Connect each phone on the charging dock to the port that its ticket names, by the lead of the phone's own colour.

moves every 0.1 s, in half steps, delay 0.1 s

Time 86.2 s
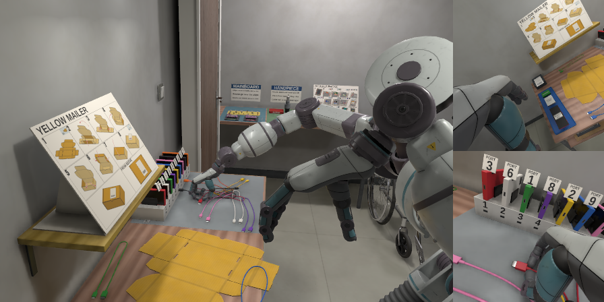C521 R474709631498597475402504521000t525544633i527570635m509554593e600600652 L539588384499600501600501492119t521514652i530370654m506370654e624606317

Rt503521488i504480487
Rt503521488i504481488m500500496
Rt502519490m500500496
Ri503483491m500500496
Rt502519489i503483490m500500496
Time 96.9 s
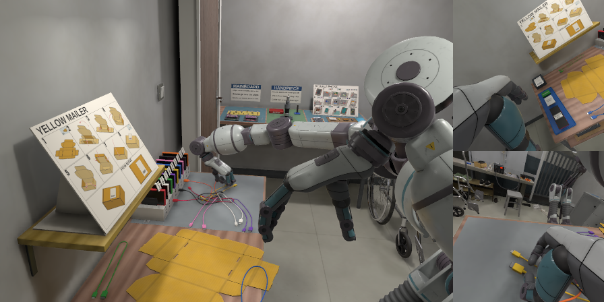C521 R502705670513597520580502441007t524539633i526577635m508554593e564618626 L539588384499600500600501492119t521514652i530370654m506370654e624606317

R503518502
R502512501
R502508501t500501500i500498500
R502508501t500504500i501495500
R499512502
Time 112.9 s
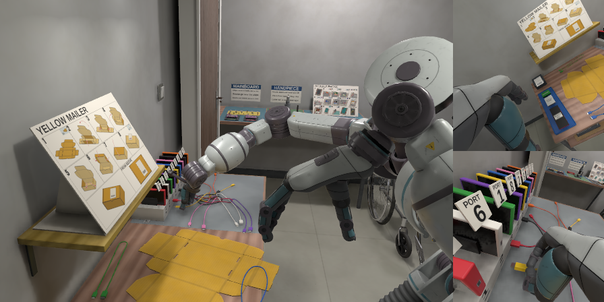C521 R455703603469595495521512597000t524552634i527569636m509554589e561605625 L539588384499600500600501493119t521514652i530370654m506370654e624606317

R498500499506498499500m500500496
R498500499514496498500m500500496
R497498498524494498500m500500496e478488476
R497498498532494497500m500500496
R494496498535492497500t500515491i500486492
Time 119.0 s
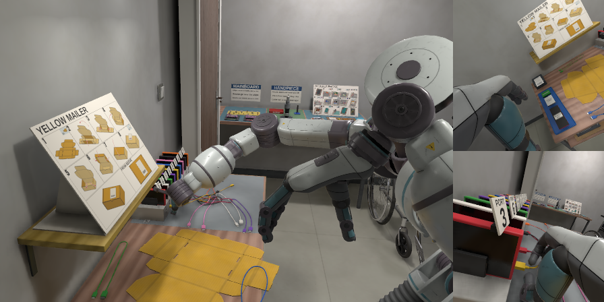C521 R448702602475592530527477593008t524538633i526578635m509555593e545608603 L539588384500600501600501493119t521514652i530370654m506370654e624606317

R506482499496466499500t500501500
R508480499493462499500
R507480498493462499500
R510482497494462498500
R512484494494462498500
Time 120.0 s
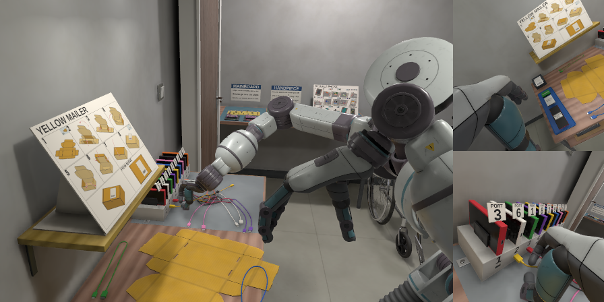C521 R455696597468595503463485591007t524539633i526578635m509555593e564595628 L539588384500600501600501492119t521514652i530370654m506370654e624606317

R530498481495462496500
R528498481495462496500
R530506481497462495500
R527500478495462496500
R529498479494462495500e554516538
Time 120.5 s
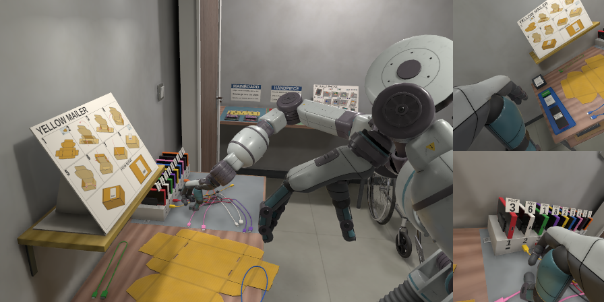C521 R463696591474596490433489574007t524539633i526578635m509555593e575592637 L539588384499600501600501492119t521514652i530370654m506370654e624606317

R529498482494462495500e550516534
R529500482495462496500e543504529
R524504483497460495500e542514525
R519504482497460495500
R517508488498462496500
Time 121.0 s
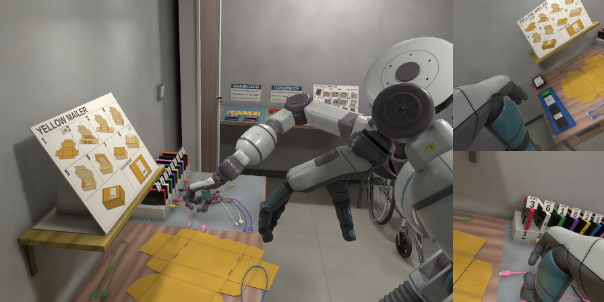C521 R471695585484597480412495547007t524539633i526578635m509555593e587595645 L539587384499600501600501493119t521514652i530370654m506370654e624606317

R520518488499462494500e514504508
R515510487499462494500e514506508
R518512486499462494500e511500506
R515508487499464494500e506494502
R515512487499466494500e500498500
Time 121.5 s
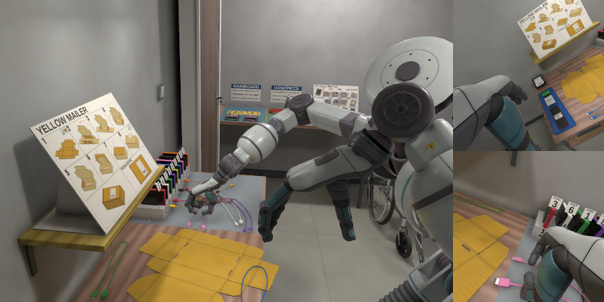C521 R476699581496597476401499514007t524539633i526578635m509555593e591595648 L539587384499600500600501493119t521514652i530370654m506370654e624606317

R511512489498474496500e500506500
R508510493500484497500e502508501
R501498498498492499500e502506501
R503502500e502510501
Re502510501
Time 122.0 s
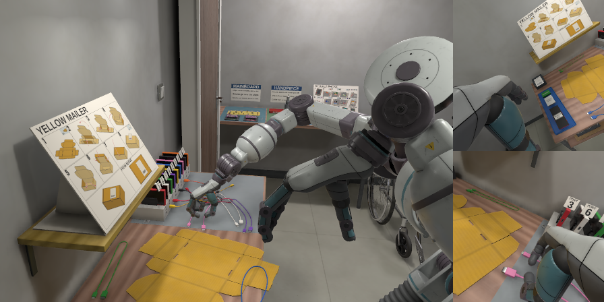C521 R478701579503597476400502497007t524539633i526578635m509555593e591596648 L539588384500600500600500493119t521514652i530370654m506370654e624606317

hold
hold
hold
R501504496500502500500
R503508490
R505516484501504498500
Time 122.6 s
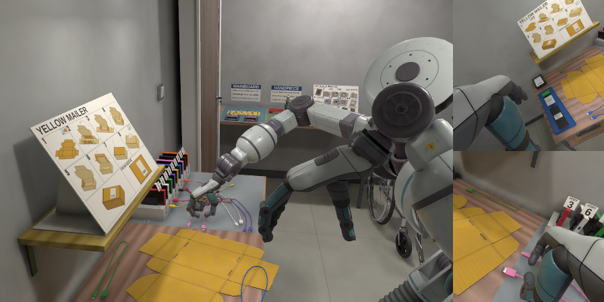C521 R478701579502597475400502498007t524539633i526578635m509555593e591597648 L539587384499600500600501493119t521514652i530370654m506370654e624606317

R506522479
R505524484501504498500
R501522488
R499520494
R500518497
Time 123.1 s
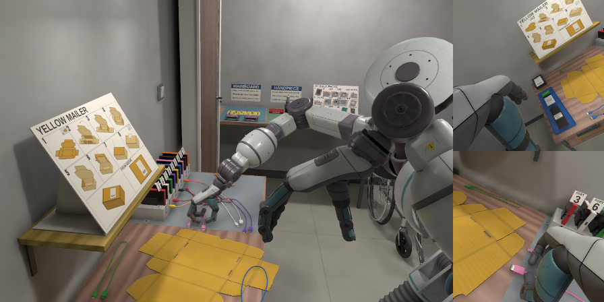C521 R480706575503597476400503501007t524539633i526578635m509555593e589600647 L539588384499600500600501493119t521514652i530370654m506370654e624606317

R500510500
R500506500
hold
R500502500
hold
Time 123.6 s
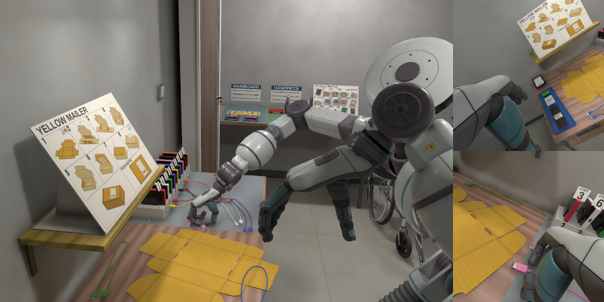C521 R479708575503597476400503501007t524539633i526578635m509555593e588602646 L539588384499600500600501493119t521514652i530370654m506370654e624606317

hold
R502506501t500501500i500498500
R500512500t500504500i501495500
hold
Ri501496500
Rt500502501i500496501
Rt500502501i500496501
Rt500502499i500497499m500500499
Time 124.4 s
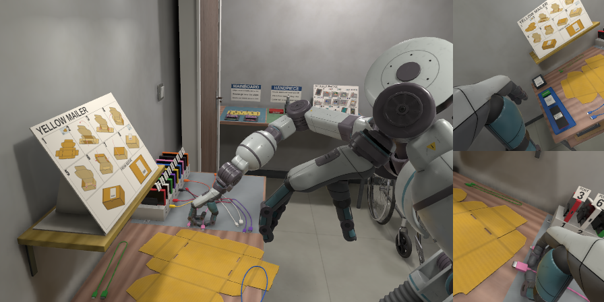C521 R479709575502597476400503501000t524543633i527572635m509555593e588602646 L539588384499600500600501493119t521514652i530370654m506370654e624606317

Rt501511494i502489493m500500497
R503510500t503520488i504481487m500499496
R503504502t504523487i505478486m500500496
R503494505500504497500t504525486i505477485m500500496
R501480511498510499500m500500496
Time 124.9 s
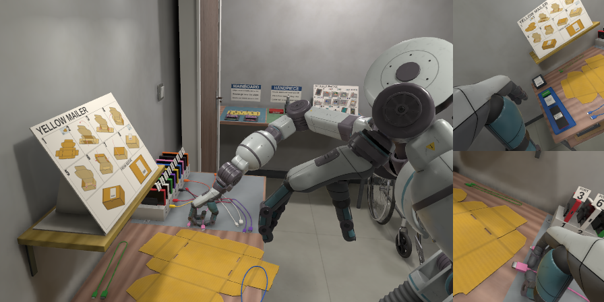C521 R480709575503597476400503501000t524543633i527571635m509555588e589602646 L539588384499600500600501493119t521514652i530370654m506370654e624606317

R500466523500520500500t504523487i505478485m500500496
R500458533500530500500t503519490i504480488m500500496
R501456541500536500500t502515492i503484490m500500496e526488513
R500458546499538502500t502512494i503487492m500500496
R496464548499538502500t503514492i503484490m500500496
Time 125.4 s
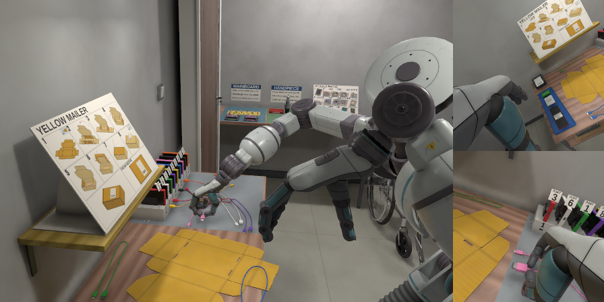C521 R479699583497597475403503524000t523544633i527572636m509555582e594601649 L539587384499600500600501493119t521514652i530370654m506370654e624606317

R493474551498538499500t503517491i504482488m500501497
R488476554500540500500t503519490i504480487
R487480556500540500500
R487482559500540500500
R488484557500538500500t504519490
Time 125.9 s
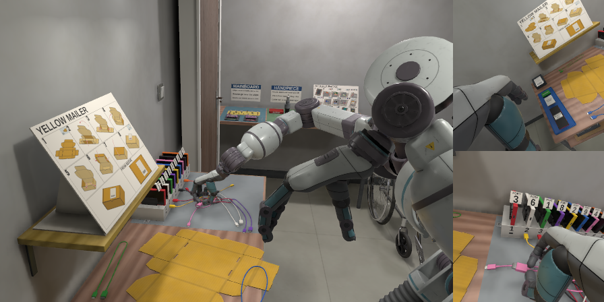C521 R477693595489597476415503553000t523544633i527572636m509556578e599600651 L539588384499600500600501493119t521514652i530370654m506370654e624606317

R487484556500538500500e492492497
R487488556500538500500t504521488i505478485
R484494556502540501500t505524486i506476483
R484504556502540501500
R482510555502540501500
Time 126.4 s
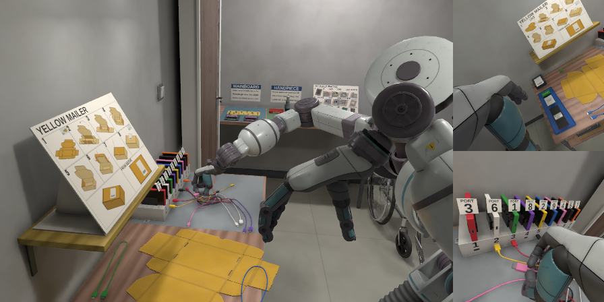C521 R473689611480596482442503581000t523544633i527572636m509556578e597599651 L539588384499600500600501493119t521514652i530370654m506370654e624606317

R481514556500540500500t504522487i505477484
R478516554500538500500
R476520550502538501500t505523486i506476482e460506479
R470526542502540501500
R465528538503540500500i506476483
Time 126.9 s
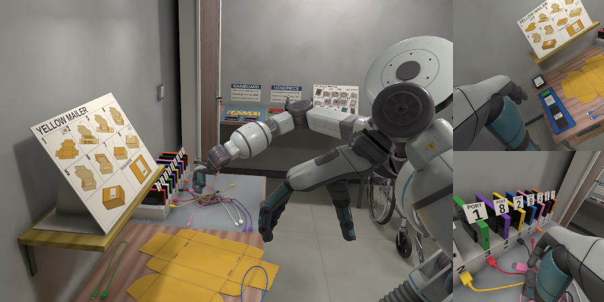C521 R467693626474596489474503596000t524544633i527572636m509556578e590602647 L539587384499600500600501493119t521514652i530370654m506370654e624606317

R462530529503540500500
R464532523502538501500
R470532512502534501500
R477526507502528501500
R483518502502518501500
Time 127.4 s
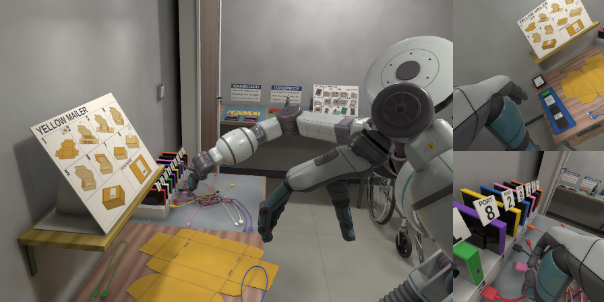C521 R458701633471596499507503600000t524544633i527572636m509556578e576607638 L539588384499600500600501493119t521514652i530370654m506370654e624606317

R489510501500510500500
R494506501t504520489i505479485
Rt503516492i504482488m500501498
Rt502512494i503485491
Rt502510495i502488492
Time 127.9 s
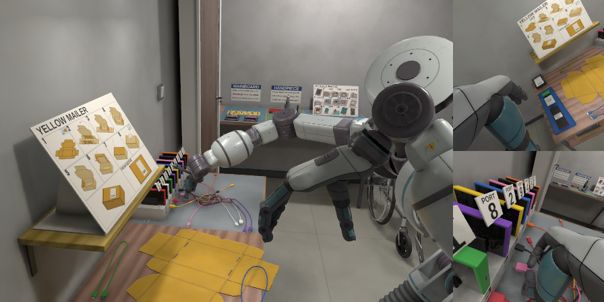C521 R456703633471596501513503599000t524544633i527572636m509556577e571609634 L539588384499600500600501493119t521514652i530370654m506370654e624606317

Rm500500501
hold
hold
R497498498497500500500
R494498495493500502500
